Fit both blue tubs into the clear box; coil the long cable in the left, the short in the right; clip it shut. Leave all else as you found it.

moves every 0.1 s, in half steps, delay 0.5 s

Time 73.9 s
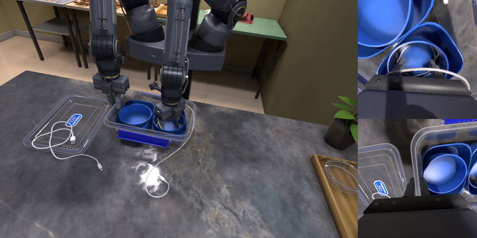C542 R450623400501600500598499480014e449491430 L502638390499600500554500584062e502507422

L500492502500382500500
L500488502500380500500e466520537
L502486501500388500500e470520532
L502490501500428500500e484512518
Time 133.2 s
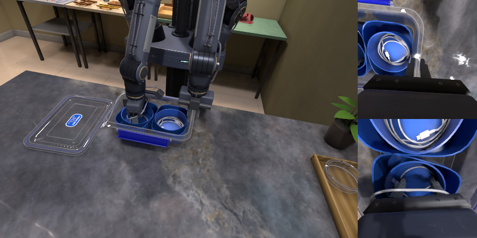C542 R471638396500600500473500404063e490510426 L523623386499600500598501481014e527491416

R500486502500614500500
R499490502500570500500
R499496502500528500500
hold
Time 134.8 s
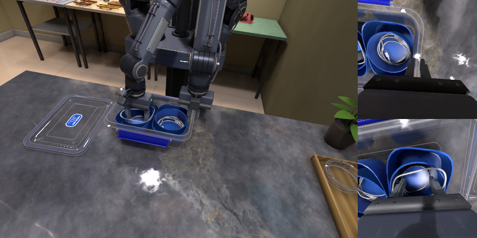C542 R471635396500600500403500525063e504516432 L523623386499600500598501481014e528491416

hold
hold
R500496502
R500478502
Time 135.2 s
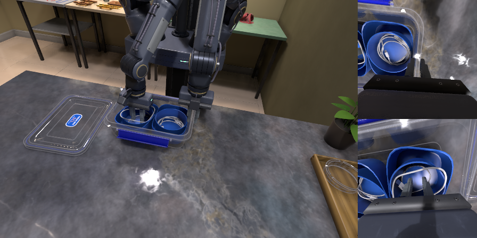C542 R471636396499600499403499525020e504515432 L523623386499600500598501481014e528491416

R500456502e506476517
R500434502500494500500e500456525
R499418502502486500500
R494414508500468500500
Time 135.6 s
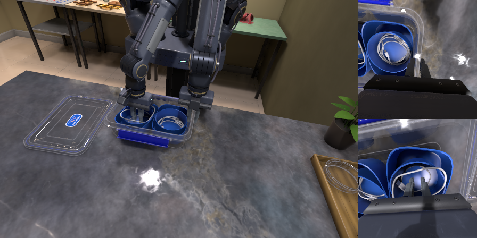C542 R471636396499600499403499525016e504515432 L523623386499600500598501481014e528491416

R489422513500450500500
R487438515500440500500
R489456513500442500500e464452515
R494478508500464500500e475472506
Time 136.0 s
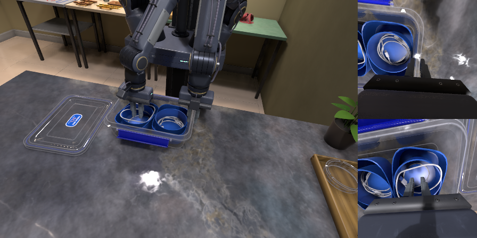C542 R471625396500600499402500522016e504506438 L523623386499600500598501481014e527492416

Re489494498
hold
hold
R494480510500500500508
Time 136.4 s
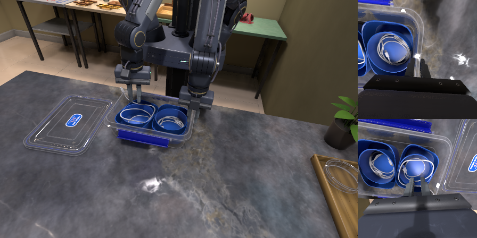C542 R469610398500600499401500485016e499493444 L523623386499600500598501481014e527492416

R486464520500496500500
R467470543500478500500
R448486566500456500500
R440496576500440500500
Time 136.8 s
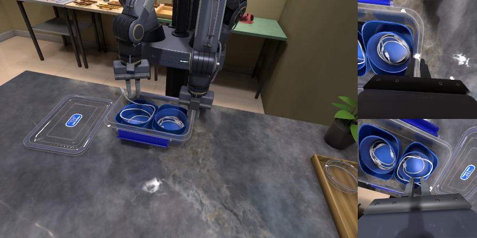C542 R469608399500600500403500474016e497492444 L523623386499600500598501481014e527491416

R447502570500436502500
R462512550500448502500
R478522530500464500500
R491518512500482500500
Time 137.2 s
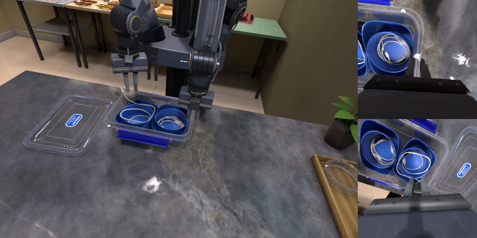C542 R464603405500600499407500463024e491484448 L523623386499600500598501481014e527492416

hold
hold
hold
R500524502502512500500
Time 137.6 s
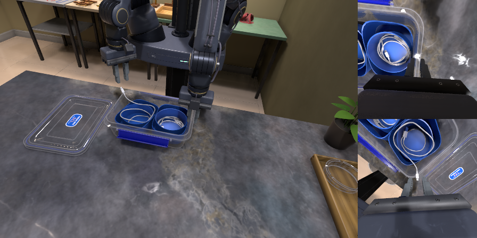C542 R454605417500600499429499429024e477478448 L523623386499600500598501481014e528492416

R503548503502520500500
R503556503
R500548502500504500500
R500528502
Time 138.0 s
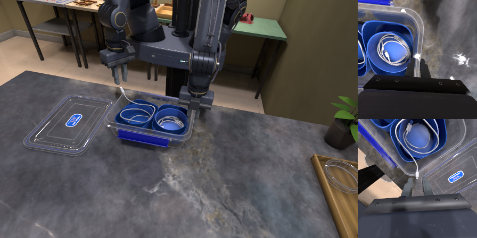C542 R453606418500600499433499426024e476478447 L523623386499600500598501481014e528492416

hold
hold
R500500502498500500476
hold
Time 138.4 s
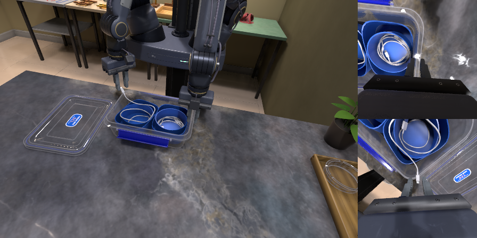C542 R453616418500600501427500432024e474485438 L523623386499600500598501481014e528491416

hold
hold
hold
hold
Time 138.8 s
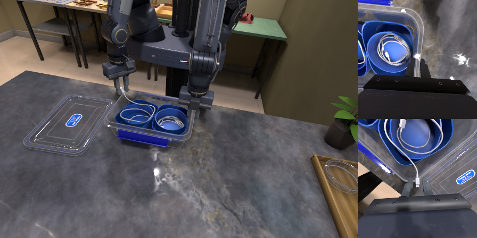C542 R453618418500600501426500433024e473486437 L523623386499600500598501481014e528492416

R500500500500500500500
hold
hold
hold
R499492494
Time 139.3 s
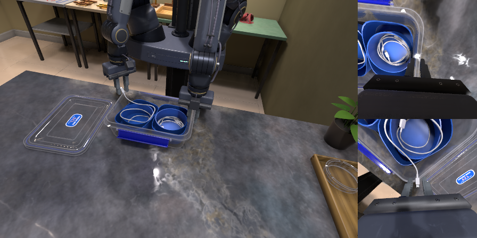C542 R453618418500600500426500432013e473486437 L523623386499600500598501481014e527492416

R497482486500494500500
R497478478500458500500
R497478472500418500500
R500484463500398500500
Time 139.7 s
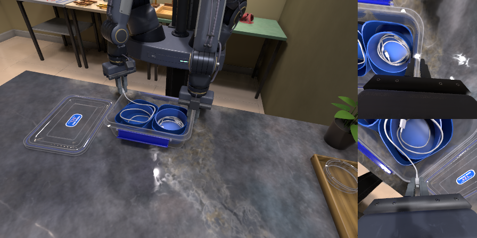C542 R453618418500600500426500433010e473486437 L523623386499600500598501481014e528492416

R502490454500394500500
R503496452500394500500
R506496454500396498500
R508498457500398498500
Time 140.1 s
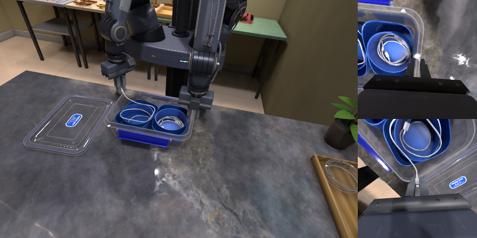C542 R453614414500600501450501414010e472484439 L523623386499600500598501481014e527492416

R513500458498398500500
R519500460498394500500
R523502466500396500500
R527504467500394500500
